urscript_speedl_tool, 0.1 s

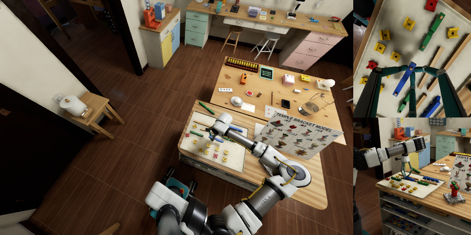R 289 935 331, 0 100 -1, 38 1 92, 10, tips 0 -19 200, 7 5 198, -6 5 198. Base. Camera 1005, 0 88 48, 100 0 0

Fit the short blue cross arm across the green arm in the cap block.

speedl(in_tool([-0.058, -0.005, -0.028, 0.01, 0.02, -0.09]), a=5)
rq_move(255)
set_thumb([0.000, 0.000, 0.000])
set_index([0.000, 0.000, 0.000])
set_middle([0.000, 0.000, 0.000])
set_base([0.000, 0.000, 0.00])
